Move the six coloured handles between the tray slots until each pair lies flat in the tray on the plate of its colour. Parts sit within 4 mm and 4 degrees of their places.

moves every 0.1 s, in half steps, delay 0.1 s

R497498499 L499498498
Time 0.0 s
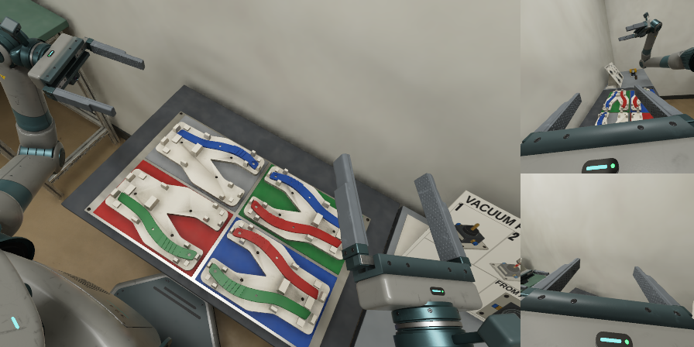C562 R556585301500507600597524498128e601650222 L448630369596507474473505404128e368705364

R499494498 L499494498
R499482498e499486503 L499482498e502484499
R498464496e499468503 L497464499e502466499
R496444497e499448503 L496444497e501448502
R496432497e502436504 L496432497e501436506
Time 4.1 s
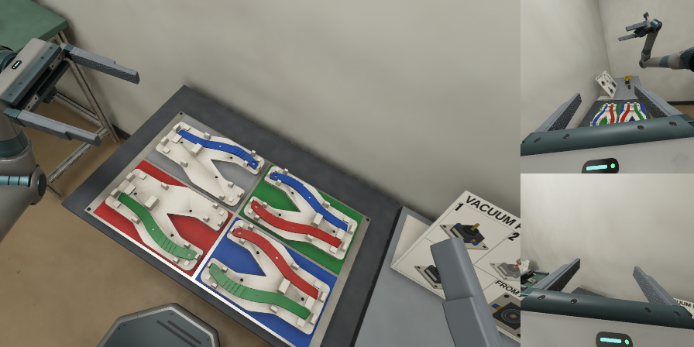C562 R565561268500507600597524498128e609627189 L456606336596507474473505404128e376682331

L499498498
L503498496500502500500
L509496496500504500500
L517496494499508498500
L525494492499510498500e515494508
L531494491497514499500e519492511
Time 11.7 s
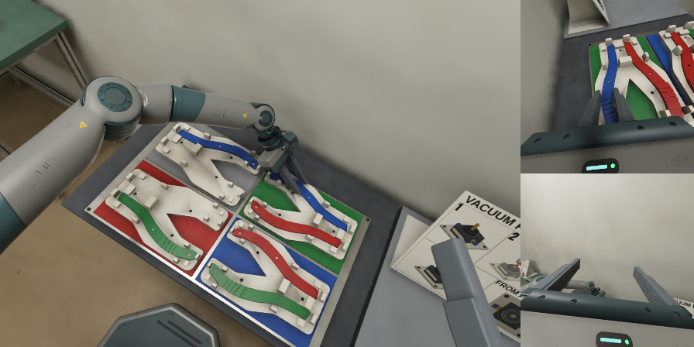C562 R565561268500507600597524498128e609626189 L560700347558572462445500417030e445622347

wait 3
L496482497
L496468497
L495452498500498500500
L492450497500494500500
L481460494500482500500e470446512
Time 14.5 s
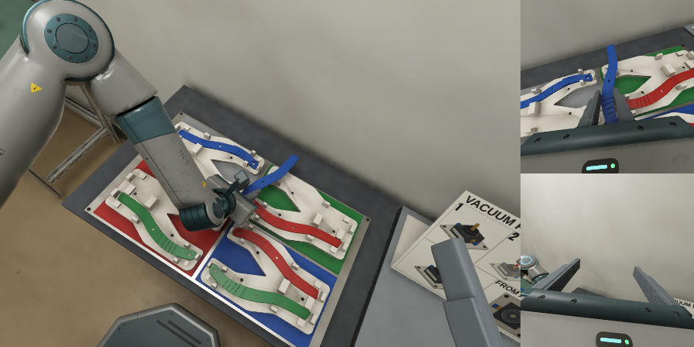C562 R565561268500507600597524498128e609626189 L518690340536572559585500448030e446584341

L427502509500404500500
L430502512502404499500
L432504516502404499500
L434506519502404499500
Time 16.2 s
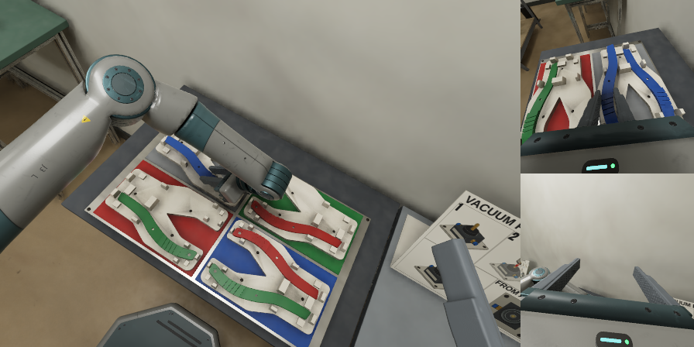C562 R565561268500507600597524498128e609626189 L489693351442572539556500583030e456602340

L498510501
L498520501
L498532501
L497532499
L497528499
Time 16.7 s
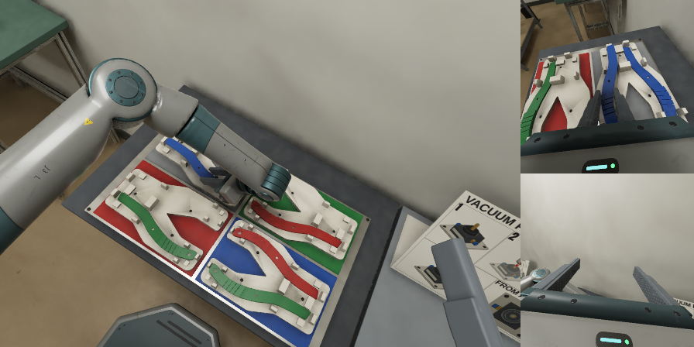C562 R565561268500507600597524498128e609626189 L489697351442572539556500583030e456605340

L497520499499500498518
hold
hold
hold
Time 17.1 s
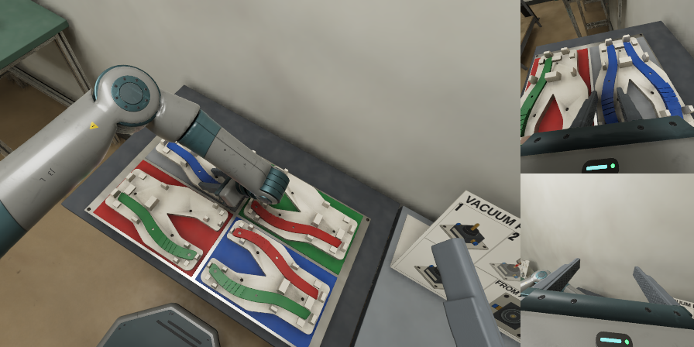C562 R565561268500507600597524498128e609626189 L489700351442572539556500583048e456607340

hold
hold
L497486499
L496470497
L492456488
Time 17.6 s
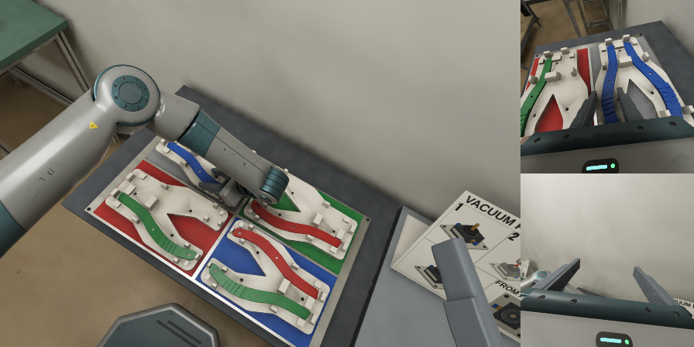C562 R565561268500507600597524498128e609626189 L489700351442572538556500583048e456607340

L482452473501500502500e495462498
L467458447502500504500
L451466419503500505500
L437478390503500505500
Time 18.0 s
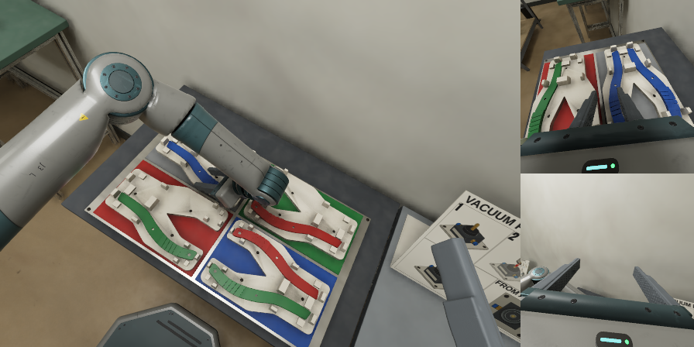C562 R565561268500507600597524498128e609626189 L486693346442571539556500583048e455601340

L427484373503498505500e509480491
L421494363504498507500e533468473
L419500362504498507500e549474463
L424510368504498507500
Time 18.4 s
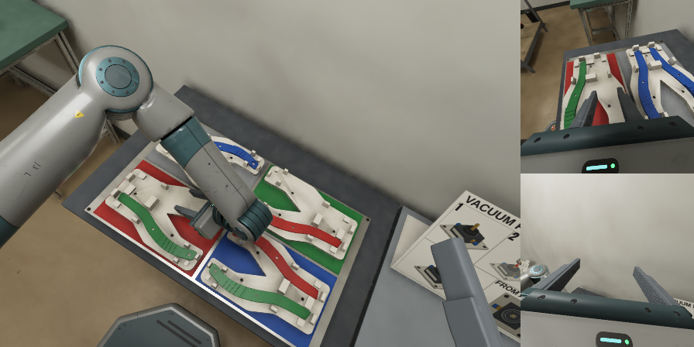C562 R565561268500507600597524498128e609626189 L474691326440569541556499583048e456597339

L432514384503498505500
L446516413
L462512441500498504500
L479508466
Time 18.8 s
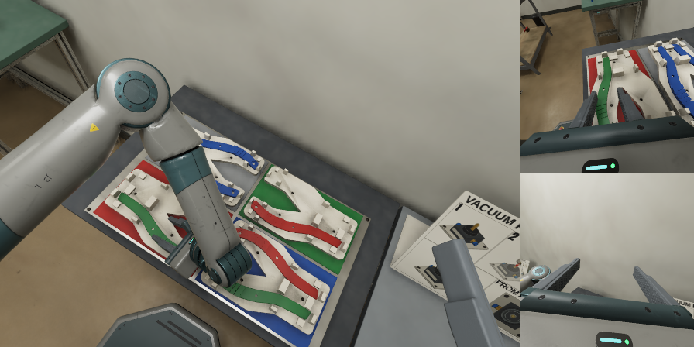C562 R565561268500507600597524498128e609626189 L463693307438566543556499583048e464598333

hold
hold
hold
hold
hold
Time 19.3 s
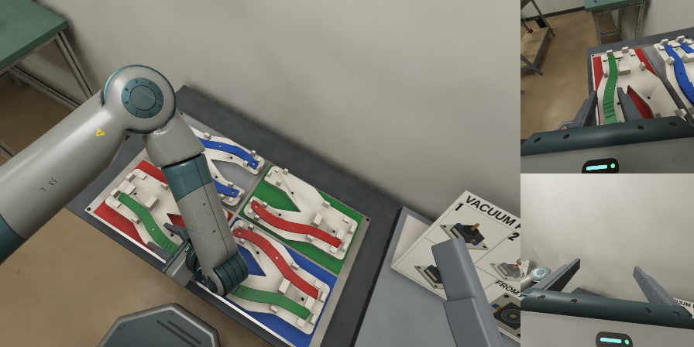C562 R565561268500507600597524498128e609626189 L462693305437565542555500583048e465599333

hold
L497500499
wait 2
L497514499
L497530499
L497540499
L499538498
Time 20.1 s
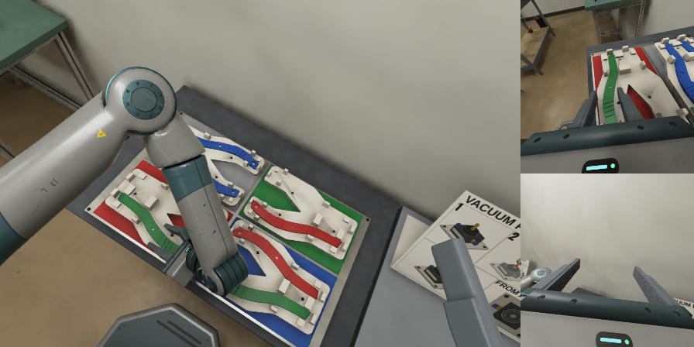C562 R565561268500507600597524498128e609626189 L462695305437565542555500583048e466600333

L499526498
L497512499499500498500
hold
L497500499499500498460
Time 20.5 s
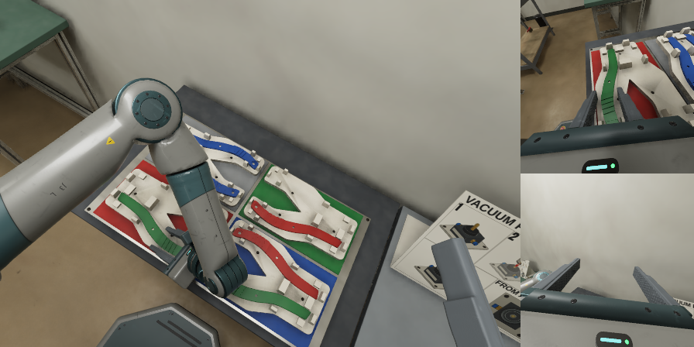C562 R565561268500507600597524498128e609626189 L462701305437565542555500583048e467605332

L497500499500500500460
L497500499500500500460
L497498499502500499490
L497498499502500499490
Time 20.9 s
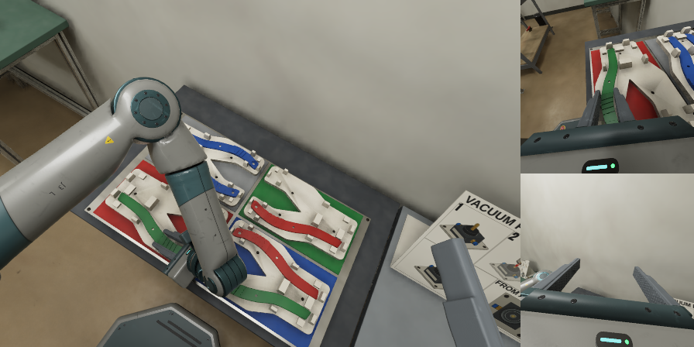C562 R565561268500507600597524498128e609626189 L462701305437566541555500583030e466605333

L497498499500500500490
hold
hold
hold
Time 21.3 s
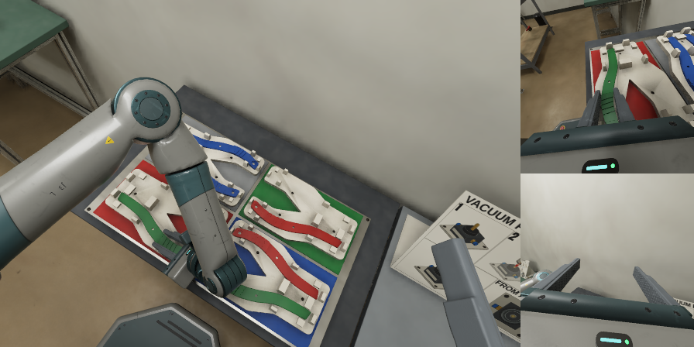C562 R565561268500507600597524498128e609626189 L462701305437566542555500583030e466605333

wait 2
L497484499
L497468499
L500454500502502499500
L504452505500506500500
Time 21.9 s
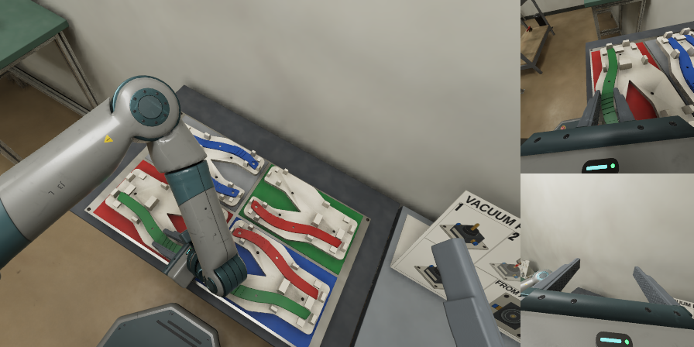C562 R565561268500507600597524498128e609626189 L462699305437566542555500583030e466603333

L520464514500518500500
L540476527500534500500
L566488543500556500500e528474471
L586488558502574499500
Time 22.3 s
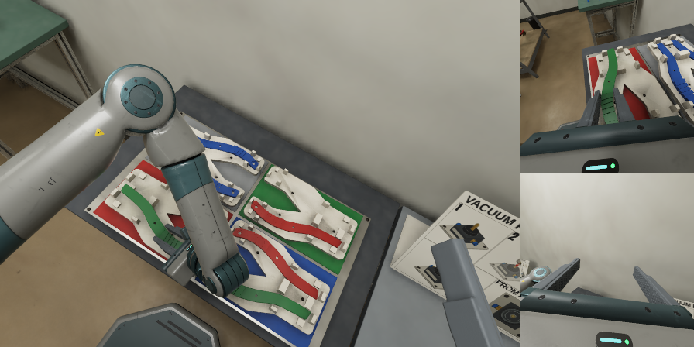C562 R565561268500507600597524498128e609626189 L465693307441566546562500578030e466598332

L602488568502586499500
L610488571502592499500
L613488572502594499500
L613490567502596499500
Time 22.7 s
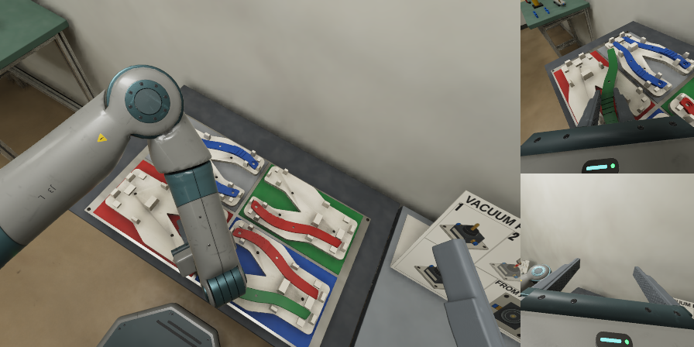C562 R565561268500507600597524498128e609626189 L484691319471566570593500538030e469591327

L612490565502596499500
L610492560500596500500e456450519
L608492556500596500500e433464540
L607494550500596500500e399494572
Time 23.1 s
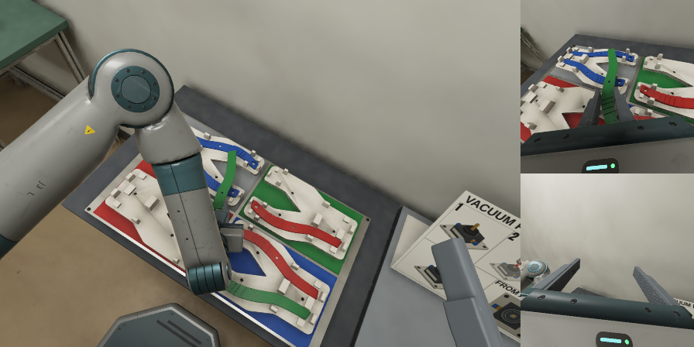C562 R565561268500507600597524498128e609626189 L503690329511565575599501485030e463583329

L603496547499596498500
L601498546499596498500
L599498543499598498500
L597500535499598498500
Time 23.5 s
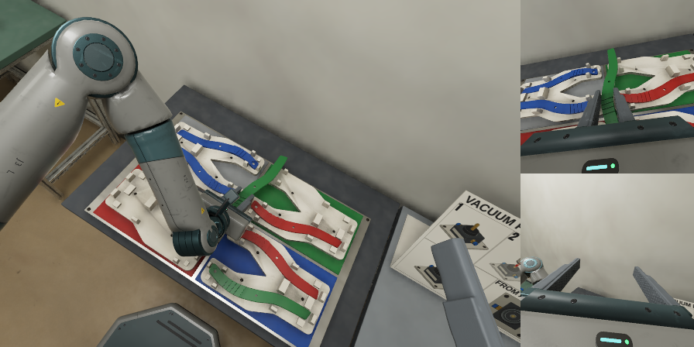C562 R565561268500507600597524498128e609626189 L521690337548566558577501436030e446583341

L593500530499598498500
L589502528499598498500
L585504528499596498500
L579506526500594500500
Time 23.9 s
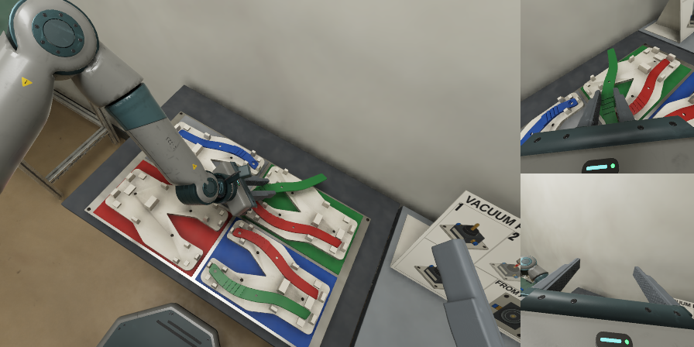C562 R565561268500507600597524498128e609626189 L536690341570566529538500408030e435583345

L573508522500590500500
L570508519500586500500
L564508518500580500500
L557508517500574500500
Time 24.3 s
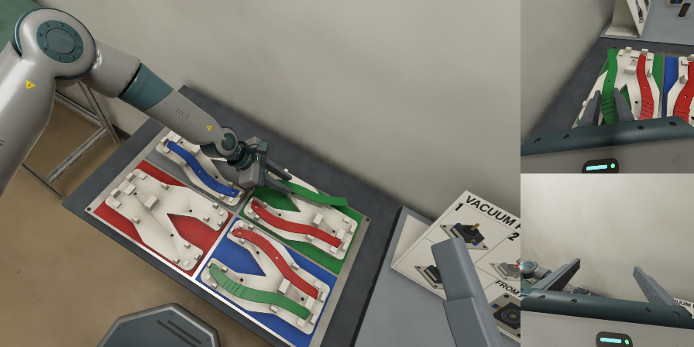C562 R565561268501507600597524498128e609626189 L549691345575566490486501401030e432593349

L546506513499562498500
L533504508499546498500
L520500504499528498500
L507498501
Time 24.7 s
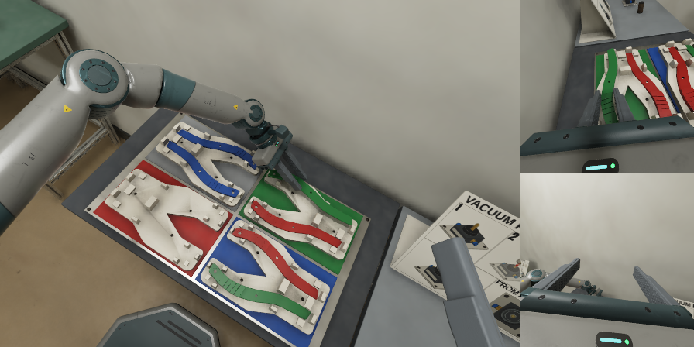C562 R565561268501507600597524498128e609626189 L559693347565566462450500414030e442610348

hold
hold
hold
hold
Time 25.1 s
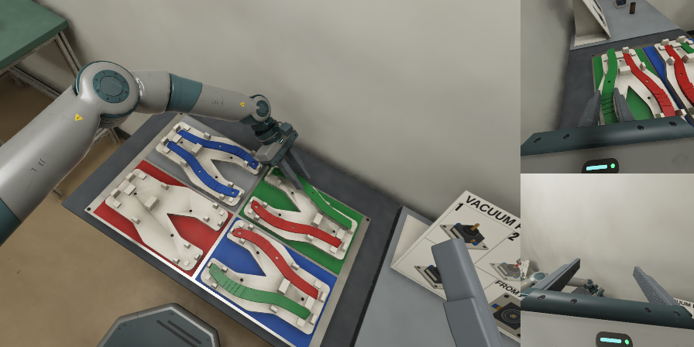C562 R565561268500507600597524498128e609626189 L560693348563566459445500417030e445613347

L497512499500502500500
L497524499
L496534497
L497534499
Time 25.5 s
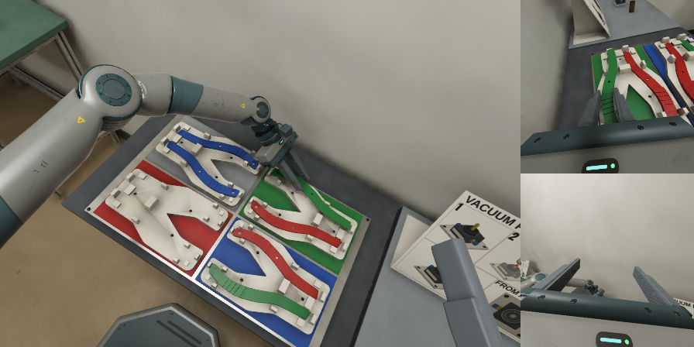C562 R565561268500507600597524498128e609626189 L560695348563566458444500417030e445615347

L496528497
L497520499500500500518
hold
hold
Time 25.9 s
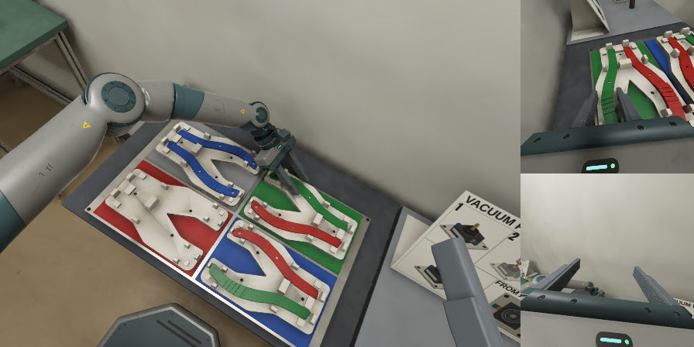C562 R565561268500507600597524498128e609626189 L560700348562566458444500417048e446619346

hold
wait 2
L497484499
L496468497
L489454487
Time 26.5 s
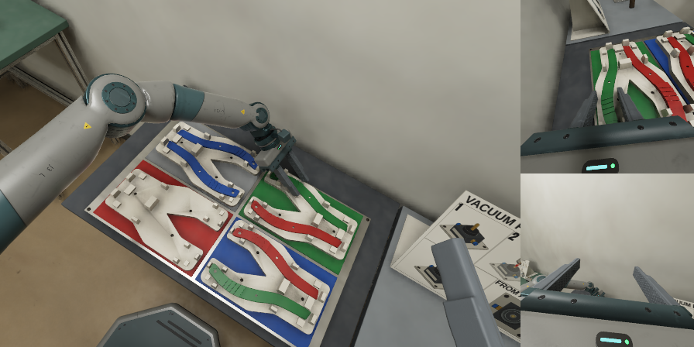C562 R565561268500507600597524498128e609626189 L560699348562566458444500417048e446618346

L481450471
L466456445e464436513
L451466419
L436476391501500502500
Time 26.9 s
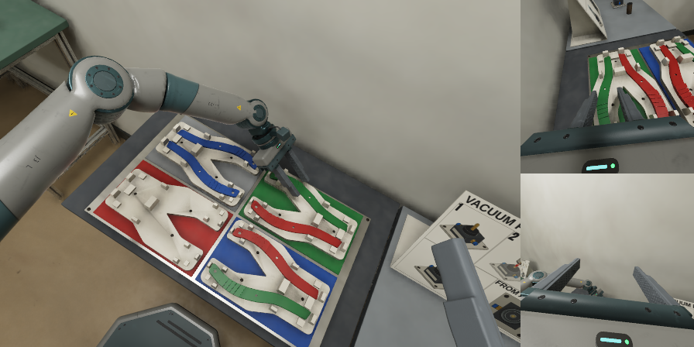C562 R565561268500507600597524498128e609626189 L556692341563566458444500417048e440608349

L425482374
L420492363502500504500
L419502362
L424512368
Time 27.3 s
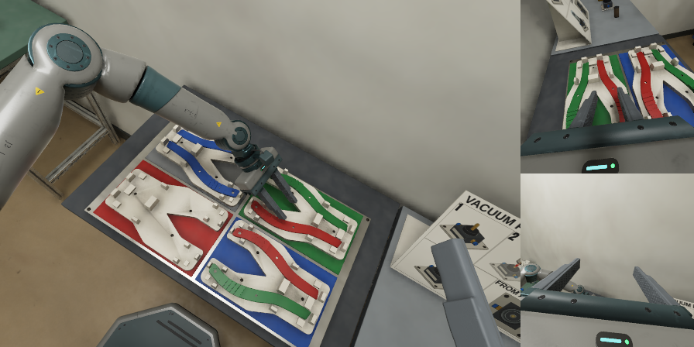C562 R565561268500507600597524498128e609626189 L543690319562567460445501417048e431596350

L432516384
L449514414501502502500
L464510440
L480504468
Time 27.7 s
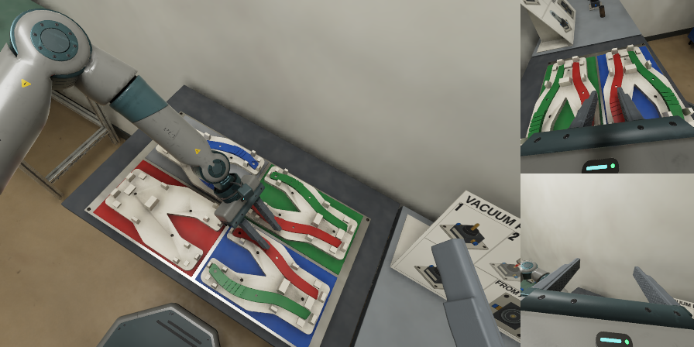C562 R565561268500507600597524498128e609627189 L534693303562568460445501417048e430592350

hold
hold
hold
L497514499498500501500
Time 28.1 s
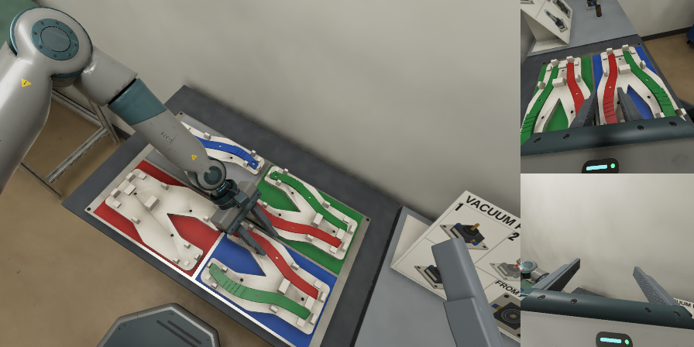C562 R565561268500507600597524498128e609626189 L533693302561568460444501417048e431592350

L497528499
L497540499
L497538499
L497526499
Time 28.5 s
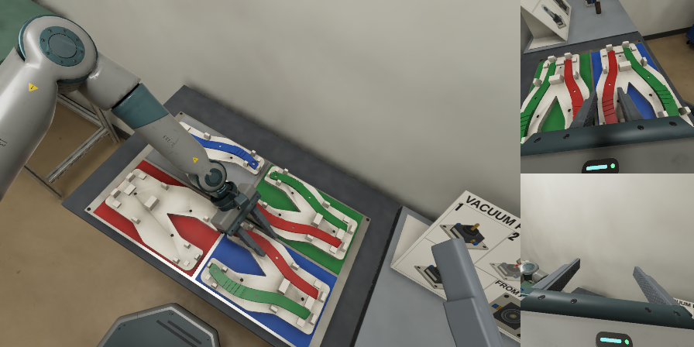C562 R565561268500507600597524498128e609626189 L533698302561568459444500417048e431595350

hold
hold
L497498499500498500460
L497498499500498500460
